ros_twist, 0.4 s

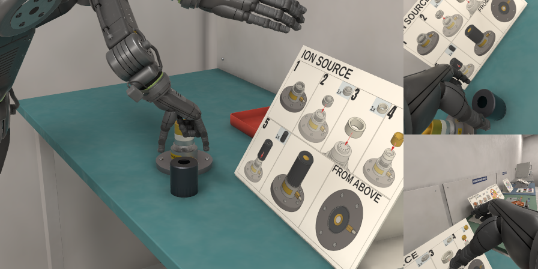R 514 -287 387, 80 16 -58, 36 -90 24, 81, tips 13 -10 103, 18 89 104, 3 90 105, -11 90 102, -24 88 86. L 454 -60 97, 0 0 -100, -95 31 0, 51, tips 13 4 105, 13 -82 105, 5 -37 63, -8 -34 55, -18 -33 50. Base. Camera 47 -1139 575, 35 86 -37, 92 -38 0

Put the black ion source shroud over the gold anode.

right_twist: {linear: {x: 0.000, y: 0.000, z: 0.000}, angular: {x: 0.00, y: 0.00, z: 0.00}}
right_gripper: {position: 0.081}
right_thumb: {thumb_x: 0.000, thumb_y: 0.000, thumb_z: 0.000}
right_index: {index_x: 0.000, index_y: 0.000, index_z: 0.000}
right_middle: {middle_x: 0.000, middle_y: 0.000, middle_z: 0.000}
right_ring: {ring_x: 0.000, ring_y: 0.000, ring_z: 0.000}
right_little: {little_x: 0.000, little_y: 0.000, little_z: 0.000}
left_twist: {linear: {x: -0.001, y: 0.002, z: -0.002}, angular: {x: 0.00, y: 0.00, z: 0.00}}
left_gripper: {position: 0.051}
left_thumb: {thumb_x: 0.000, thumb_y: 0.000, thumb_z: 0.000}
left_index: {index_x: 0.000, index_y: 0.000, index_z: 0.000}
left_middle: {middle_x: 0.000, middle_y: 0.000, middle_z: 0.000}
left_ring: {ring_x: 0.000, ring_y: 0.000, ring_z: 0.000}
left_little: {little_x: 0.000, little_y: 0.000, little_z: 0.000}
cmd_vel: {linear: {x: 0.000, y: 0.000}, angular: {z: 0.000}}
